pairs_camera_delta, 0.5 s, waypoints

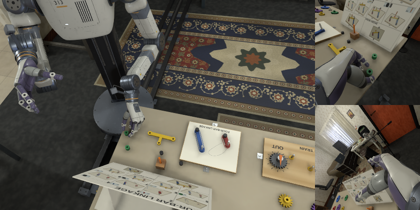R -334 -41 705, 87 46 -17, -49 78 -40, 96, tips 15 -12 123, 21 106 124, 4 106 125, -13 107 122, -28 104 102. L -139 120 1071, -40 82 41, -67 -57 48, 18, tips 15 -24 124, 15 -70 126, 7 -43 74, -10 -40 66, -21 -39 59. Base. Camera 949, -10 -57 -82

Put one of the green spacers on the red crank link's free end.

R: position x=+0 y=+0 z=+0 | L: position x=+1 y=+4 z=+6 rotation rx=-0.1 ry=+0.0 rz=+0.0 grip=-7 thumb thumb_x=+0 thumb_y=-5 thumb_z=+0 index index_x=+0 index_y=+6 index_z=+0 middle middle_x=+0 middle_y=+0 middle_z=+0 ring ring_x=+0 ring_y=+0 ring_z=+0 little little_x=+0 little_y=+0 little_z=-1
